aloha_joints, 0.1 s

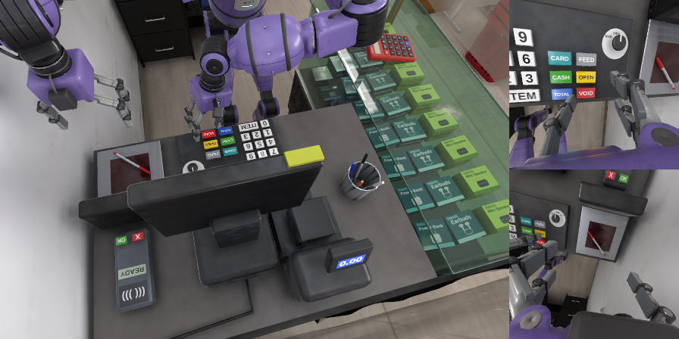R joints 61 101 -5 95 101 -109 20, 516 -457 284, 0 0 -100, 0 -100 0, 128. L joints 131 29 -89 104 -91 64 119, 456 -221 104, 6 -23 -97, 25 -94 24, 70. Torso joints 336. Camera 965 -215 819, -41 13 -90, 24 97 3
[2.285, 0.514, -1.550, 1.821, -1.580, 1.125, 2.083, 0.55, 1.059, 1.771, -0.095, 1.652, 1.771, -1.908, 0.356, 1.00, 0.336]

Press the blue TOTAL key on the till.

[2.265, 0.525, -1.587, 1.845, -1.584, 1.125, 2.086, 0.55, 1.052, 1.768, -0.097, 1.654, 1.767, -1.902, 0.356, 1.00, 0.339]
